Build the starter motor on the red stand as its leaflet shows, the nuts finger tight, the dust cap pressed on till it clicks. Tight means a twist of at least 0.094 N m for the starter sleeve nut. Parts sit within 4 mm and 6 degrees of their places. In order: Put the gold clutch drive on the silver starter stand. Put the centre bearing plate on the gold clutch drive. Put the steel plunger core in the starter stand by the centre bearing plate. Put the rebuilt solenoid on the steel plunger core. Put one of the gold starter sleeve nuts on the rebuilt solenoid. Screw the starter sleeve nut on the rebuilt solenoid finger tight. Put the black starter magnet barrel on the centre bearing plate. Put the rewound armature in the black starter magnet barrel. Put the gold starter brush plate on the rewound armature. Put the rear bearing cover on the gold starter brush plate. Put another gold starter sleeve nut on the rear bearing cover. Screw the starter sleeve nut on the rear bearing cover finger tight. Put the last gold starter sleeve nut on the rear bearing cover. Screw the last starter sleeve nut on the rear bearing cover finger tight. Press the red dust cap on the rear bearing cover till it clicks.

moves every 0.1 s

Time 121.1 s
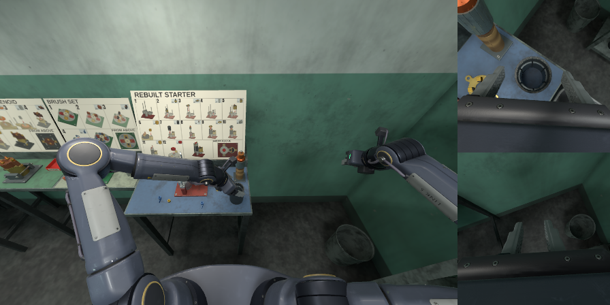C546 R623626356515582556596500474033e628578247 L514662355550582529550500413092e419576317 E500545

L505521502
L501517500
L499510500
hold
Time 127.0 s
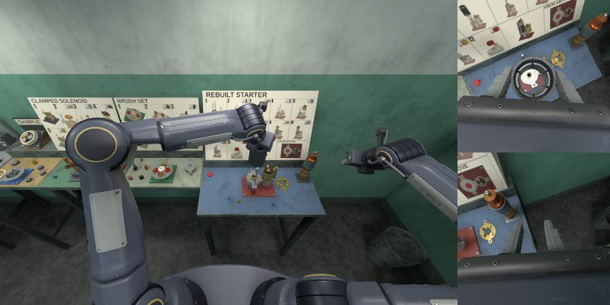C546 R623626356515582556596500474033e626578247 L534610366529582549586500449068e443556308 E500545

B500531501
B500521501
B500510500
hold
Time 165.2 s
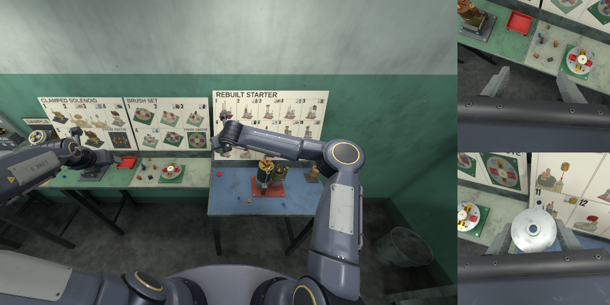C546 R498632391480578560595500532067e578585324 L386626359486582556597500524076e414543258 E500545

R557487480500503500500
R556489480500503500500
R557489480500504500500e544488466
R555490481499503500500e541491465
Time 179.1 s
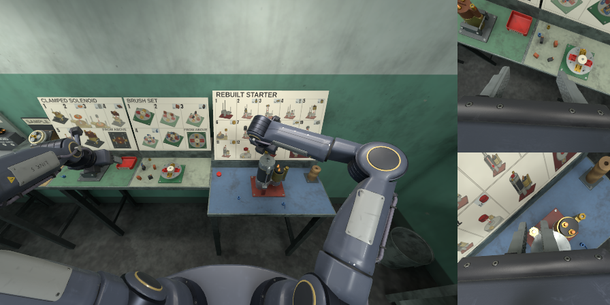C546 R549635384532586540579500438021e593578314 L386626359486582556597500524076e413543258 E500545

R501499499497500503500
R501499500492500507500
R501500500487500510500
R499500498485500511500e502514507
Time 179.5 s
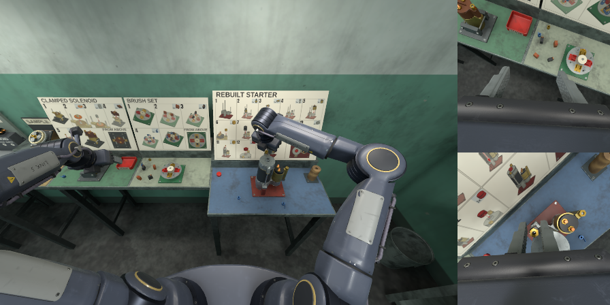C546 R549635384524592531579500438021e593580315 L386626359486582556597500524076e413543258 E500545

R498501496485500512500
R498501495485500512500
R499502495485500512500
R498501496485500511500
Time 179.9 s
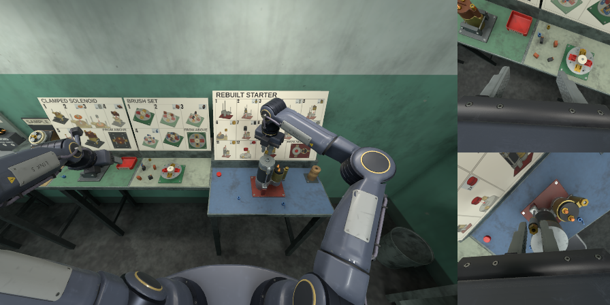C546 R548636382508599510579500439021e594586317 L386626359486582556597500524076e413543258 E500545

R499501497488489508500
R499500498494469503500
R500500498499453501500
R500499498500448500500e500508503
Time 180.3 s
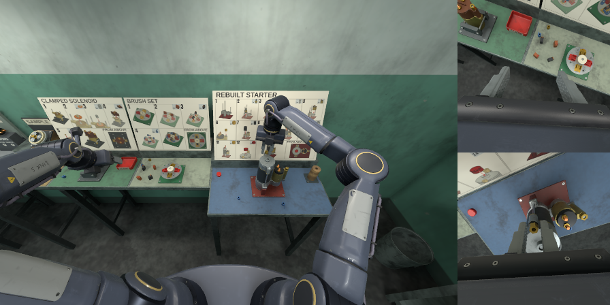C546 R547637382500600500596500472021e593589319 L386626359486582556597500524076e413543258 E500545

R501499499500447500500
R501500500500446499500
R501499499500446499500
R500499499500446500500
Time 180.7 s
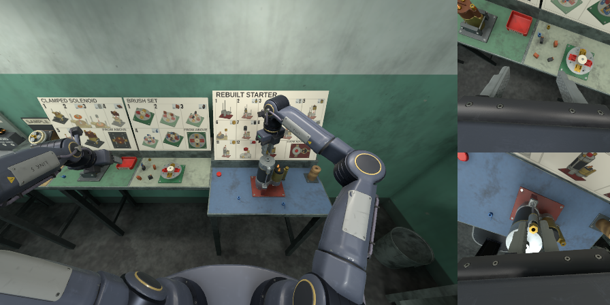C546 R547636382500600500589500546021e593592320 L386626359486582556597500524076e413543258 E500545

R500499499500446500500e500508503
R500500499500446500500
R500500499500446500500
R501499499500447500500
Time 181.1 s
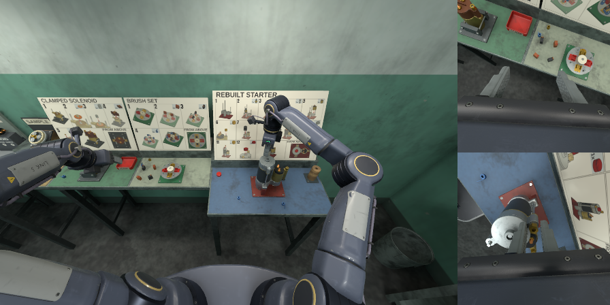C546 R547636382500600500533500594021e593594321 L386626359486582556597500524076e413543258 E500545

R501499499500447500500e499495499
R500500499500447499500
R500499499500446499500
R500499499500445500500
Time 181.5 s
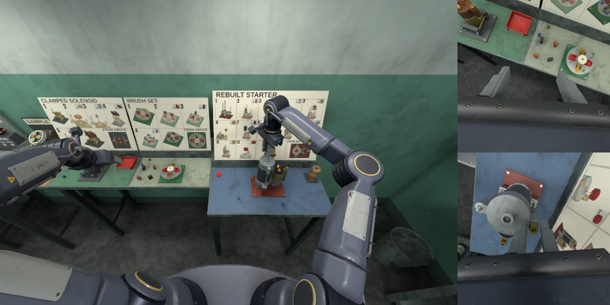C546 R547636382500600500450500586021e593593320 L386626359486582556597500524076e413543258 E500545

R501499499499447500500
R501500498499447500500
R500499499500447500500e499497500
R500499499500446500500
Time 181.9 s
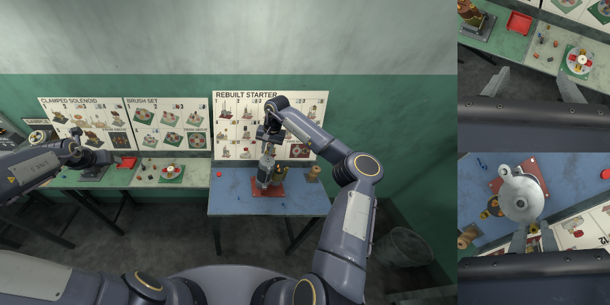C546 R547637382500600500404500528021e593594321 L386626359486582556597500524076e413543258 E500545

R500499499500447500500
R501500499500447500500
R501499499500458500500
R500499498500478499500
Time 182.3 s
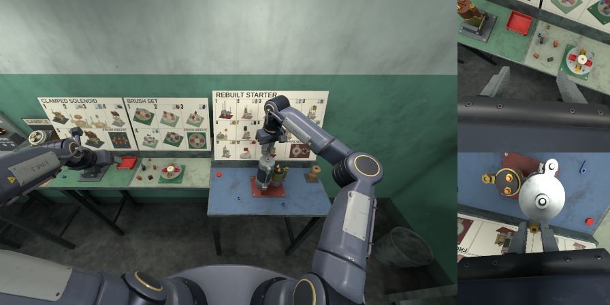C546 R547637382500600500407499464021e593594321 L386626359486582556597500524076e413543258 E500545

hold
hold
R501499499500501500479
hold
hold
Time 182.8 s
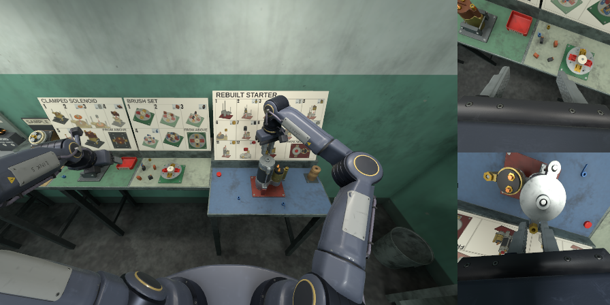C546 R547637382500600500407500463021e593594321 L386626359486582556597500524076e413543258 E500545

hold
hold
hold
R500500499500511500500
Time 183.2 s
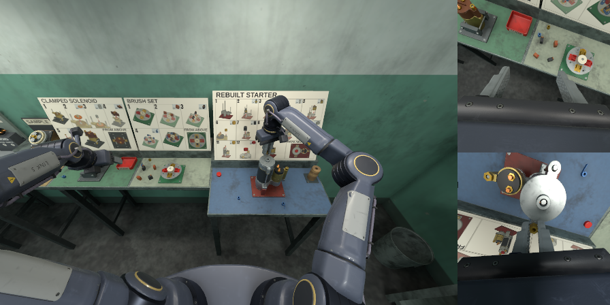C546 R547637382500600500407500464012e593594321 L386626359486582556597500524076e413543258 E500545

R500500499501532501500
R500500499501549501500
R500500499500555500500e498498500
R501500499500556500500
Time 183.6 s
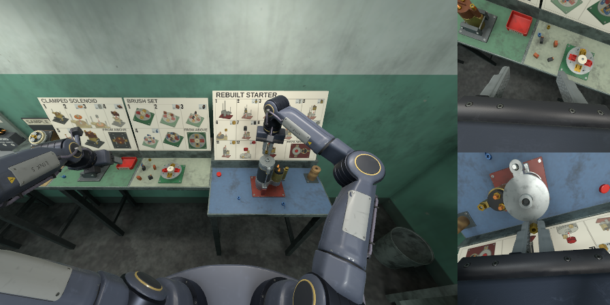C546 R547636382500600500405500530012e593592320 L386626359486582556597500524076e413543258 E500545

R501500499500556500500
R501500499500555500500
R501500499501555500500
R501500499501556500500
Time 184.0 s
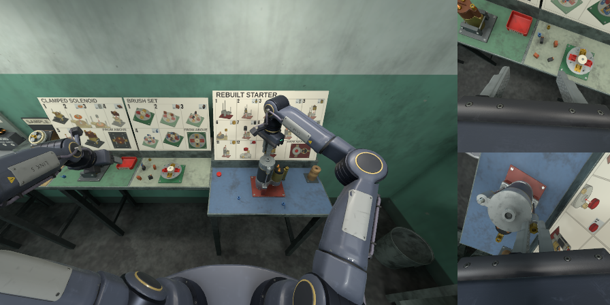C546 R547636382500600500454500589012e593590320 L386626359486582556597500524076e413543258 E500545

R501500499501555500500e499497499
R501499499500555500500
R501499499500556500500
R501499499501555500500
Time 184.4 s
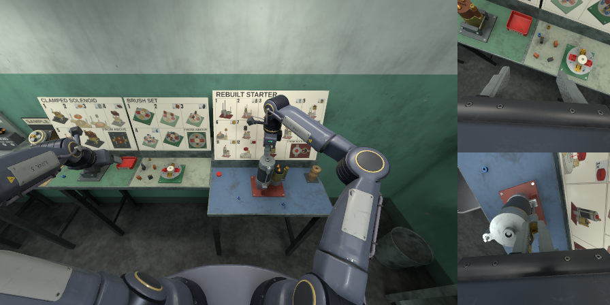C546 R547636382500600500531500595012e592588319 L386626359486582556597500524076e413543258 E500545

R501499499501555500500
R501499499501555500500
R501499499501556500500e499496499
R501499499501555500500
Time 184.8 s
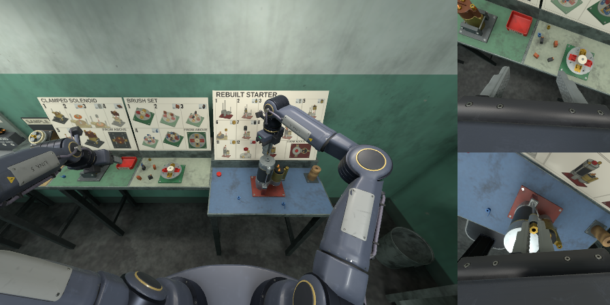C546 R547636382500600500589500546012e591585318 L386626359486582556597500524076e413543258 E500545

R501499499501556501500
R501499499501555501500
R501499499500556500500
R501499499500555500500
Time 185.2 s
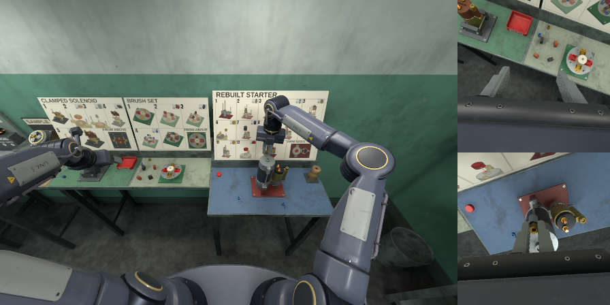C546 R547637382500600500595500469012e591582317 L386626359486582556597500524076e413543258 E500545

R501499499500555500500
R501499499501555500500
R501499499501556500500
R501499499500555500500e496495499
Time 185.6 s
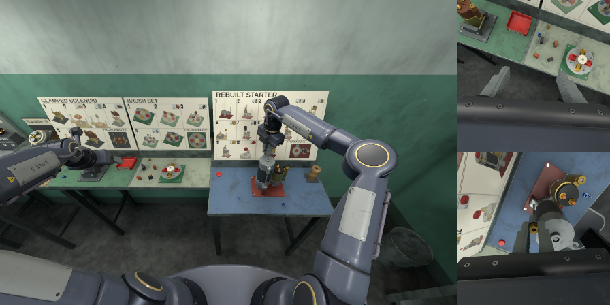C546 R547637382500600500545500411012e589578316 L386626359486582556597500524076e413543258 E500545

R501499499500556500500
R501499499501555500500
R501499499501556500500
R501499499501544500510
